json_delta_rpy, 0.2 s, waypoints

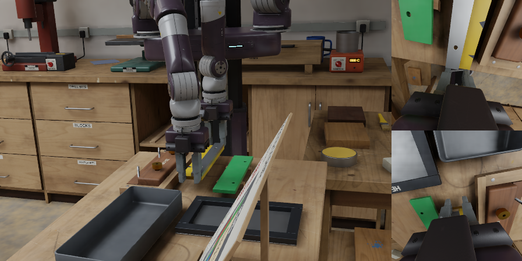R 555 -74 42, -2 1 -100, -27 -96 0, 27. L 297 -2 45, 1 0 -100, -27 -96 -1, 29. Base. Camera 1640 -25 478, -96 -3 -28, -1 100 -5

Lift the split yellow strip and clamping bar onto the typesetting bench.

{"right": {"position": {"x": -9.2, "y": 1.2, "z": -24.1}, "rotation": {"roll": 0.2, "pitch": 1.7, "yaw": 0.1}}, "left": {"position": {"x": 10.5, "y": -7.1, "z": -17.7}, "rotation": {"roll": -0.8, "pitch": -1.7, "yaw": -0.2}}, "base": {"forward": -0.1, "left": 0.0, "turn_left": 0.0}}
